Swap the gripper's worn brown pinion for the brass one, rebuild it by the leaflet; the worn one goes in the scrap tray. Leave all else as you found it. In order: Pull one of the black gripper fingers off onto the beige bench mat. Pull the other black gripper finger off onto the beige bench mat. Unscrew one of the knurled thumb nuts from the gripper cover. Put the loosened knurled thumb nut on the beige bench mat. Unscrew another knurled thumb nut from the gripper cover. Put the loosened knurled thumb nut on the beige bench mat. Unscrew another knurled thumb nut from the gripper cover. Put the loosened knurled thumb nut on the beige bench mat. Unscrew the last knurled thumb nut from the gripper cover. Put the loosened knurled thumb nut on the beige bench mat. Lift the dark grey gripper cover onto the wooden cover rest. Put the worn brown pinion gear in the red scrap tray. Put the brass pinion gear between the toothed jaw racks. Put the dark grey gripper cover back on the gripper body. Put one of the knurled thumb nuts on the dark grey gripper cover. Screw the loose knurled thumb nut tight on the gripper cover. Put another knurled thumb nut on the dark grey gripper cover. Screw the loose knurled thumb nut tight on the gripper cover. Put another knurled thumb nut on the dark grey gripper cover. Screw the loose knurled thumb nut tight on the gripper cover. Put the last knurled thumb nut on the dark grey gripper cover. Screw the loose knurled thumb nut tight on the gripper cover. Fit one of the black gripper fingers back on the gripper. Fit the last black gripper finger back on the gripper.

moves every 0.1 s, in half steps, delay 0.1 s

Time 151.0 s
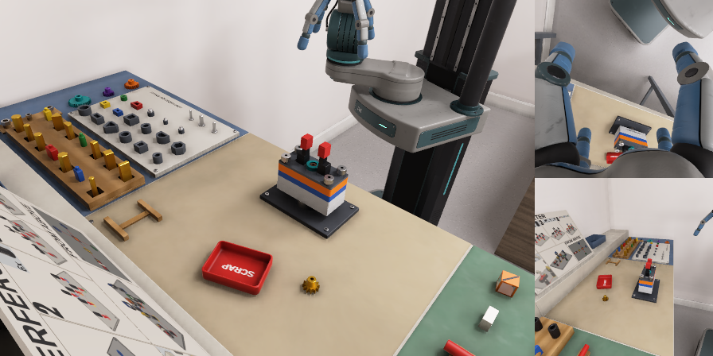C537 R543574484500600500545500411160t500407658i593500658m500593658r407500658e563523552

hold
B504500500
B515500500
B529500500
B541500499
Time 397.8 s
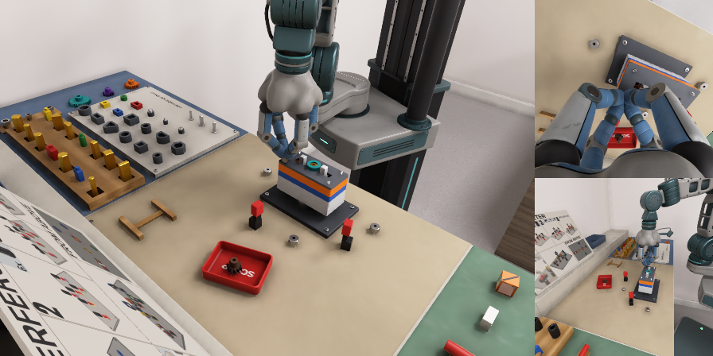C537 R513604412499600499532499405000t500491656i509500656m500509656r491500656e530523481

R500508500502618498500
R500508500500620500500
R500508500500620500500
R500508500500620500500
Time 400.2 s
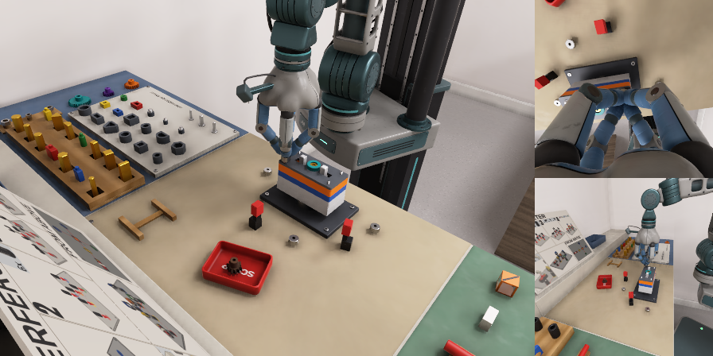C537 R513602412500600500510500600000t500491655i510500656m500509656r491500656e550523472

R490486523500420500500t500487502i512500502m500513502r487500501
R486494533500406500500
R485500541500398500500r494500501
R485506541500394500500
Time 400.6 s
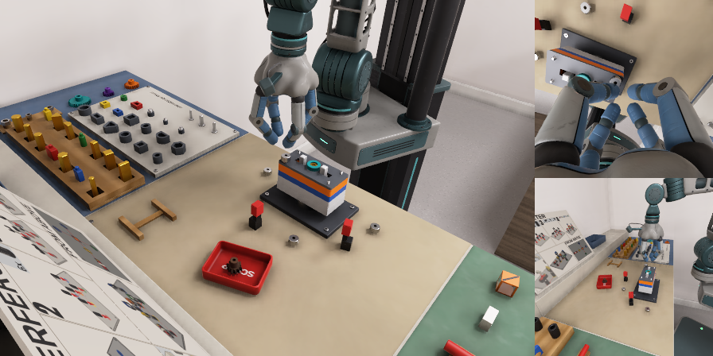C537 R510599418500600500451500587024t500478657i521500657m500521657r479500657e548524478

R485512539500392500500
R484514537500394500500i501500500
R486518535502396500500
R488524531502398500500
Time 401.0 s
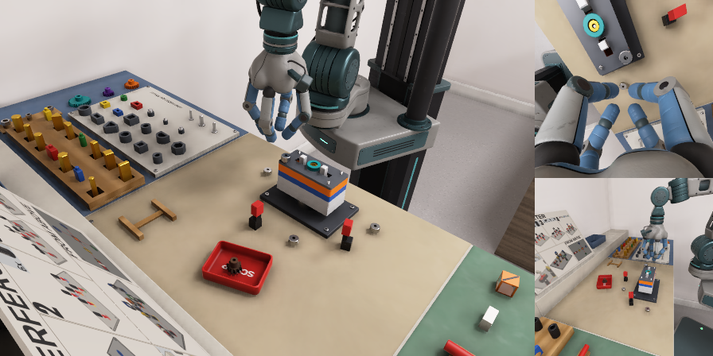C537 R508601425500600499407500536025t500477657i522500657m500522658r478500657e545524486

R490530525500398500500
R491534521500396500500
R493538516500392500500
R495542512500390500500
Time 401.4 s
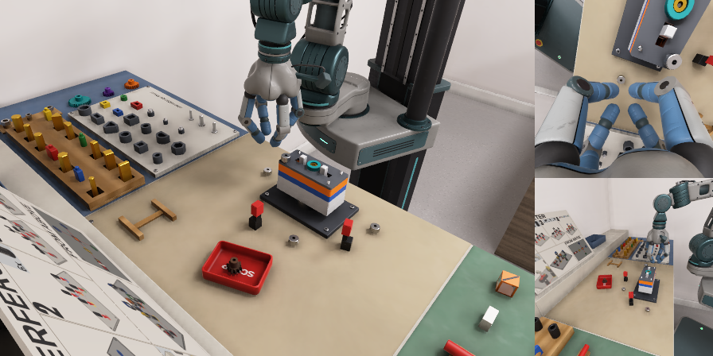C537 R505608431499600500412499453025t500477657i522500657m500522658r478500657e540525492

R497544508502390500500
R498544506502394500500
R500540502500408500500
R500536502498430500500
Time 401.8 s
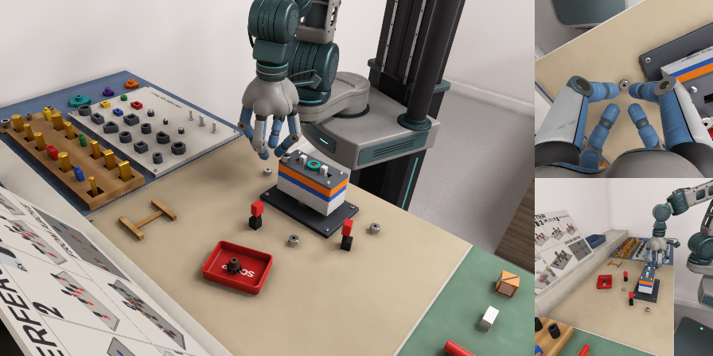C537 R505617433500600500470500404026t500477657i522500657m500522658r478500657e533524493

R500522500500460500500
hold
hold
hold
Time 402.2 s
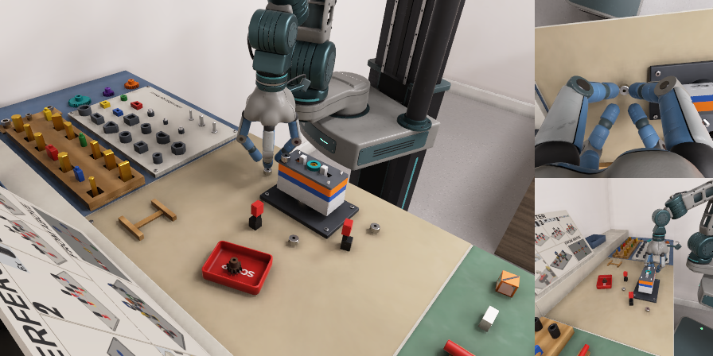C537 R505621433500600500495500400026t500477657i522500657m500522658r478500657e530524492

R500510500
R500524500
R500532500
R500532500
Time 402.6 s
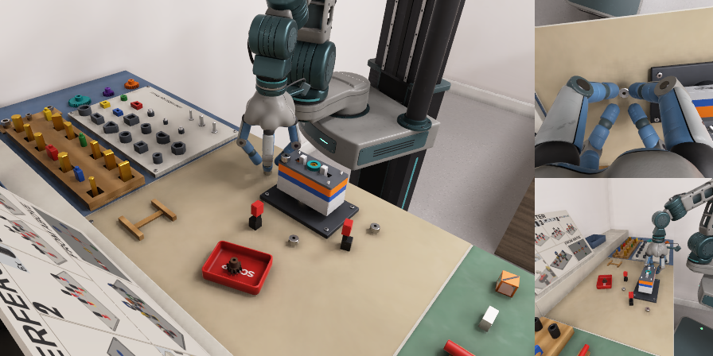C537 R505624433500600500495500400026t500477657i522500657m500522658r478500657e530524491

R500526498498500500500
R500520500
R500512502
hold
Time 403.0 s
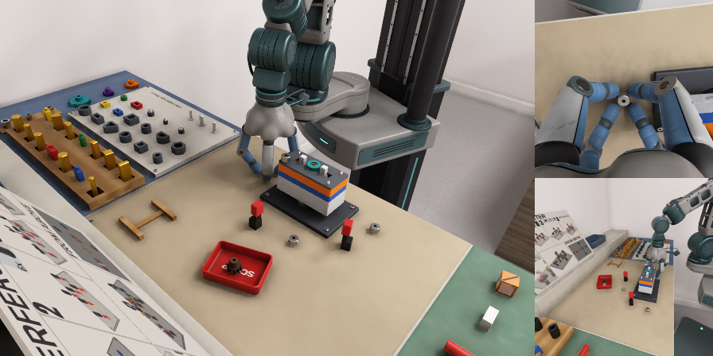C537 R505630433500600500495500400026t500477657i522500657m500522658r478500657e528523488

hold
R500500500t500504500i495500500m500495500r504500500
hold
Rt500504500m500495500r505500500
Rt500504500i495500500m500495500r505500500
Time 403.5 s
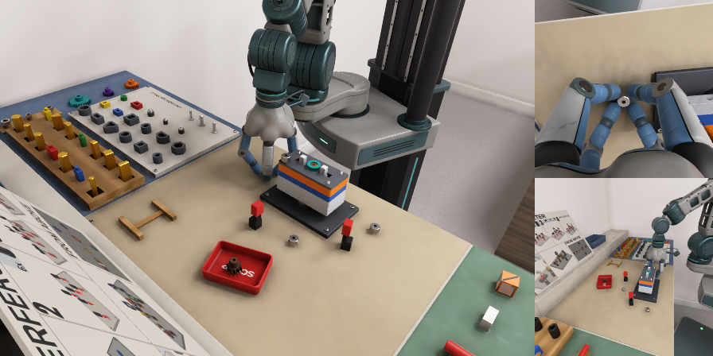C537 R505630432500600500495500400019t500481657i519500657m500519658r481500657e528523487

Rt500504500i495500500m500495500r504500500
Rt500500501i499500500m500494499r499500500
Rt500502499i496500498m500495497r504500498
Rt500505497i491500495m500491495r510500495
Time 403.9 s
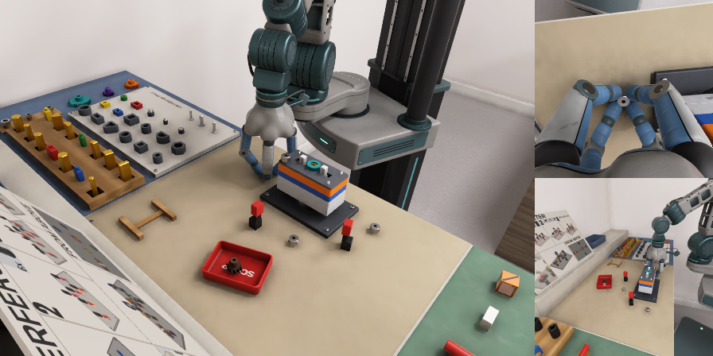C537 R505630432500600499495499400015t500482658i517500658m500516659r482500658e528523487

Rt500506496m500491495
hold
hold
Rt500505498
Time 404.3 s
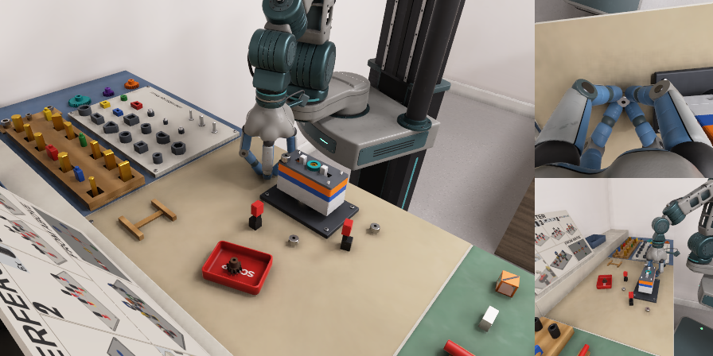C537 R505630433500600500495500400013t500484657i516500657m500516658r484500657e528523487

hold
R500498500
R500482500500496500500
R500462500500488500500
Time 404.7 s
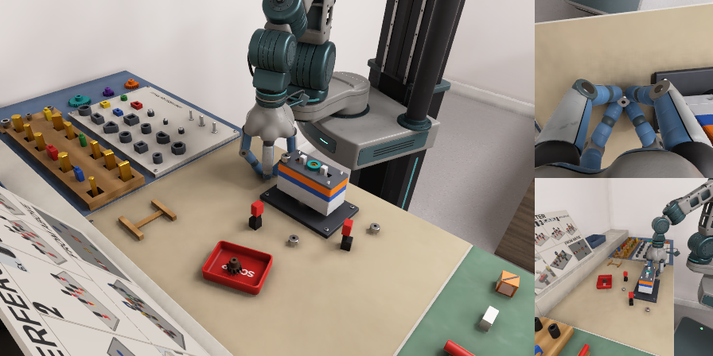C537 R505629433500600500495500400013t500484657i516500657m500516658r484500657e528523487

R500438500500470500500
R502420498500454500500
R509406491500440500500
R519396485502432500500
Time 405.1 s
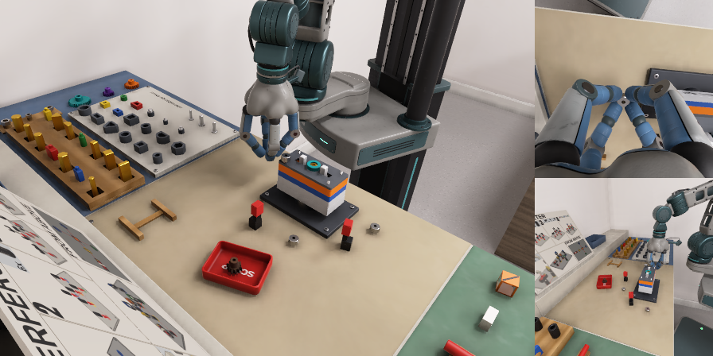C537 R505615432500600499520499402013t500484657i516500657m500516658r484500657e530524495

R525392478502430500500
R524392476502430498500
R524394476502428498500
R524394476500428500500
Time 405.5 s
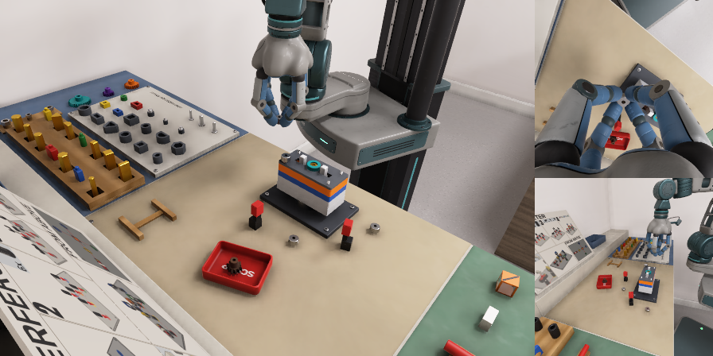C537 R510592428500600499565500424013t500484657i516500657m500516658r484500657e529524498

R526394476500430500500e484494475
R527394478500430500500
R525404478502434500500
R523414480502442500500
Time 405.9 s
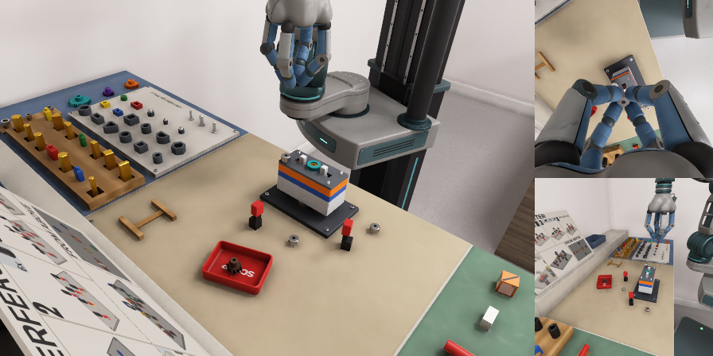C537 R515570423500600499594500466013t500484657i516500657m500516658r484500657e527524494

R519432483500454500500
R513454487500466500500
R509484491500474500500
R507512491500476500500
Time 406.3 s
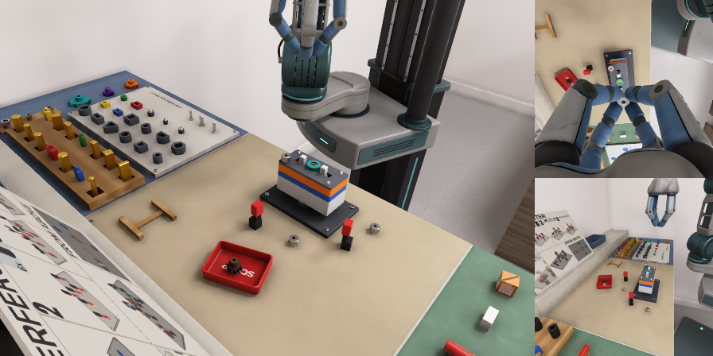C537 R519557420500600499600500496013t500484657i516500657m500516658r484500657e527523486

R504540496500470500500
R502562500500460500500
R500584500500448500500
R500598500500438500500
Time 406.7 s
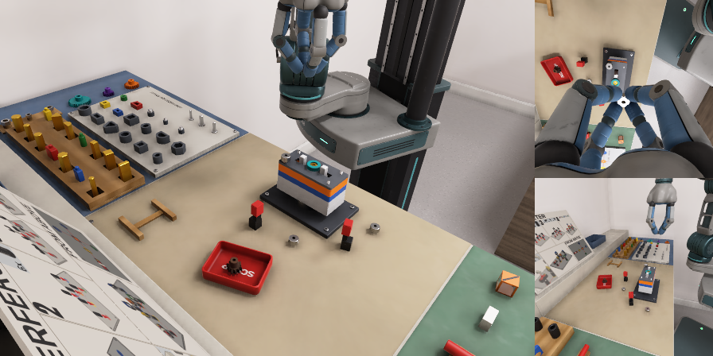C537 R520567420500600500598500521013t500484657i516500657m500516658r484500657e526523488

R498606500500434500500
R500608500498432498500
R500600500498438500500
R500586500498448500500
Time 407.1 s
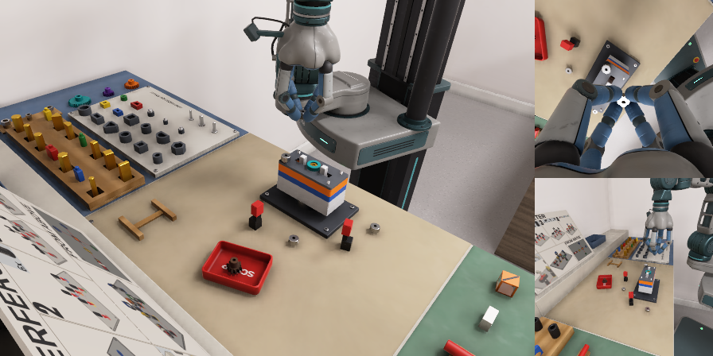C537 R520590420500600500577500564013t500484657i516500657m500516658r484500657e523523491

R500564500498464500500
R500544500498480500500
R500524500500492500500
hold
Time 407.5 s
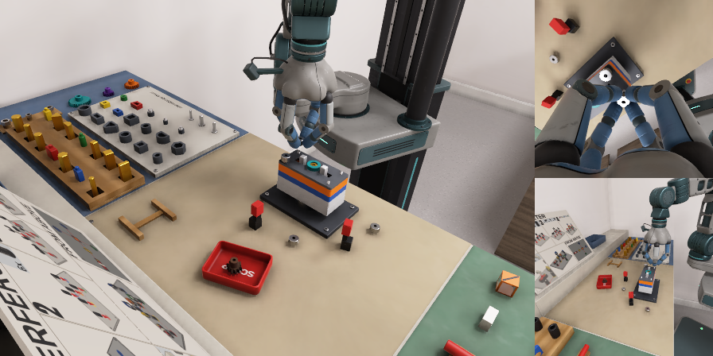C537 R520602419500600500560500580013t500484657i516500657m500516658r484500657e522523491

hold
R500498502498500500500
hold
Rt500504498i492499495m499491495r509499495
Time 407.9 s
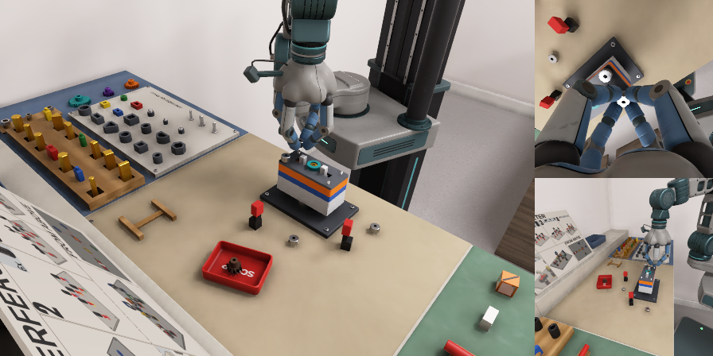C537 R520603420500600499559500580013t500484657i516500657m500516658r484500657e522523490

Ri492499495m499491495r509499495
R500504498i492499496m499491496r509499496
R500508500
R500510500
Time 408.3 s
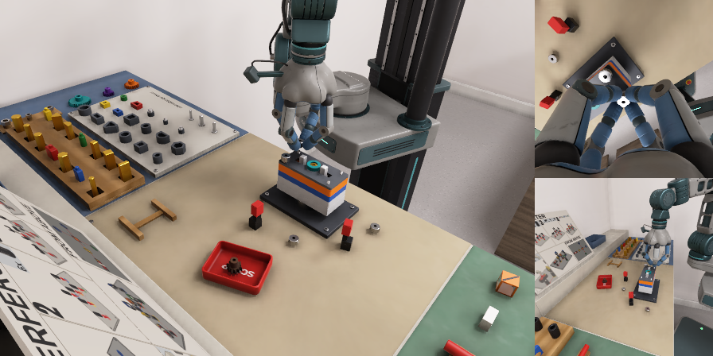C537 R520603419500600499559500580013t500483657i516500657m500515657r484500657e522523491

R500510500t500505498i492499496m499492496r509499496
R500510500i492499496m499492496r509499496
R500510500i492499496m499492496r509499496
Ri492499496m499491496r509499496
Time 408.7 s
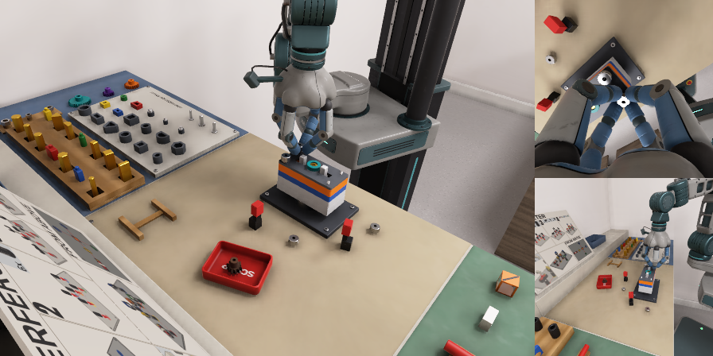C537 R520605419500600500559500580013t500483657i516500657m500516658r484500657e521523490

R500502500i492499496m499491495r509499495
Ri491499496m499491496r509499496
Ri491499496m499491496r509499496
Rt500504498i494499497m499494497r506499497
Rt500501500i498500499m500498499r502500499
Rt500499500i501500500m500501500r499500500
Rt500498500i502500500m500502500r498500500
hold
Rt500499500
hold
R500490500
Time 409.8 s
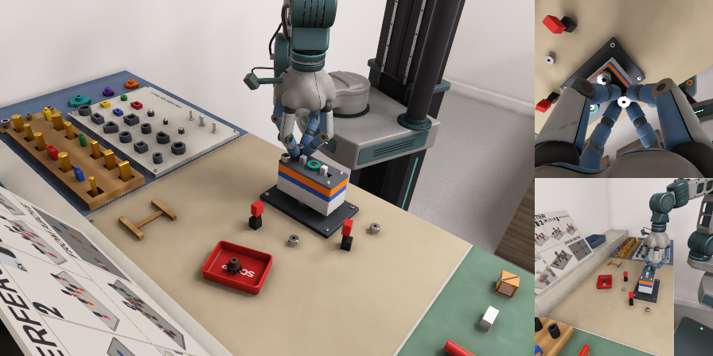C537 R520606419500600499559500580017t500482657i518500657m500518658r482500657e521523490

R500482500
R500478500m500502500r499500500
R498482502502498500500t500504501i496500501m500495500r504500501
R500490500502496500500
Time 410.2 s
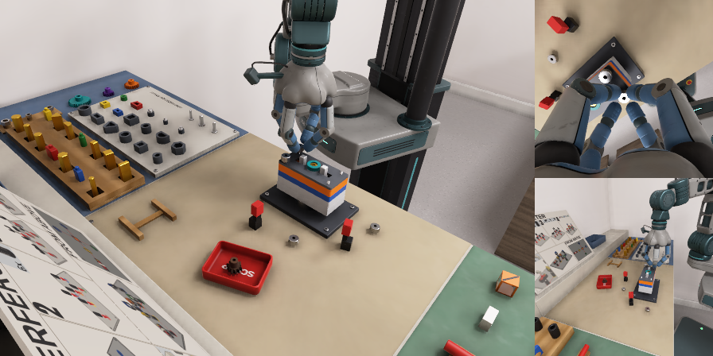C537 R520603419500600499559500580018t500481657i518500657m500518658r482500657e522523491

R500498500500494500500t500505500i495500500r505500500
Rt500506500i494500500m500494500r506500500
R500500500500498500500t500506500i494500500m500494500r506500500
R500500500t500506500i495500500m500494500r506500500
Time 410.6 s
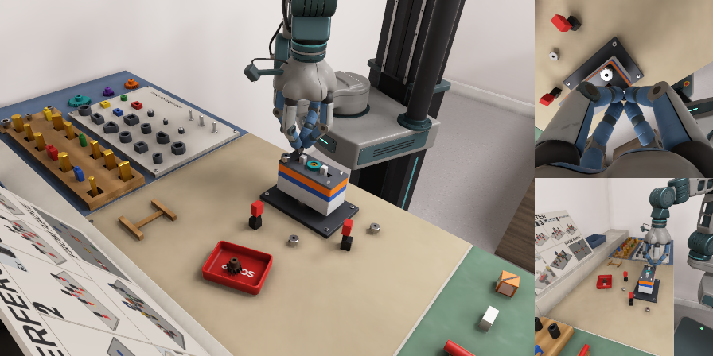C537 R520602419500600500557500582007t500487658i513500658m500513658r487500658e522523491

Rt500506499i493500499m500494499r507500499
Rt500506497i492500496m500492496r508500496
Rt500507496i491500495m500491495r509500495
Rm500491495r509500495
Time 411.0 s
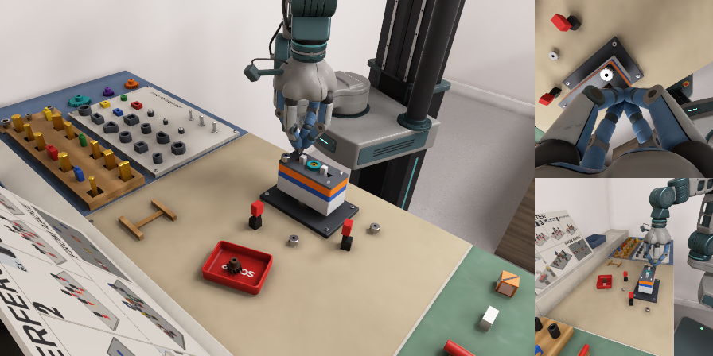C537 R520602419500600500557500582002t500490659i511500659m500511659r489500659e522523490

R500502500t500507497i491500496m500491496r509500496
R500510500
R500516500500508500500
R500512500500550500500t500506497i492500496
R500512500500594500500t500517490i476500485m500476485r524500485
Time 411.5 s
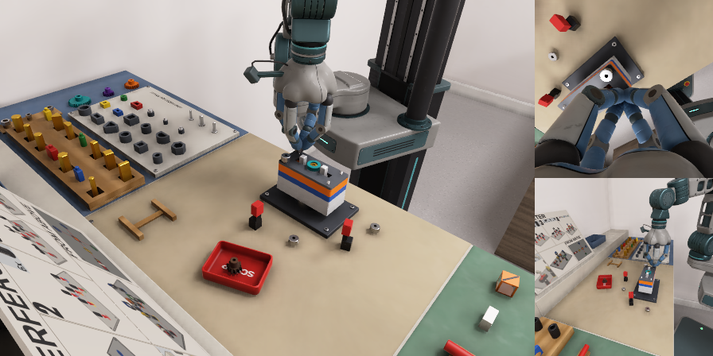C537 R520603419500600499558500581001t500490659i511500659m500510659r489500659e522523490

R500512500502618500500t500528481i461500470m500461470r539500469
R500512500502624500500t500533475i454500460m500454459r546500459
R500512500502624500500t500532476m500455460r545500460
R500512500500624500500
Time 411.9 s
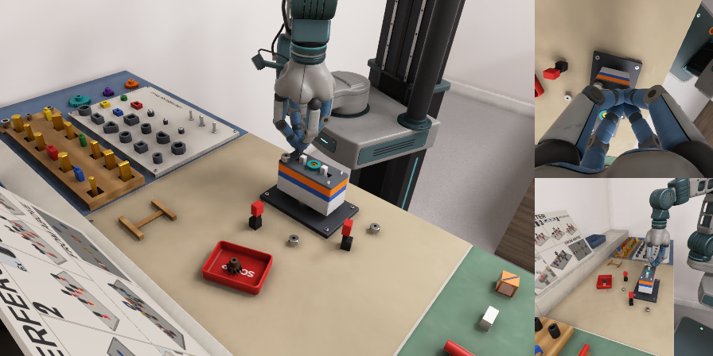C537 R520603419500600500598500518000t500492658i509500658m500509658r491500658e523523490

R500512500500624500500i456500461
R500512500502624500500
R500512500502624498500
R500512500502624500500
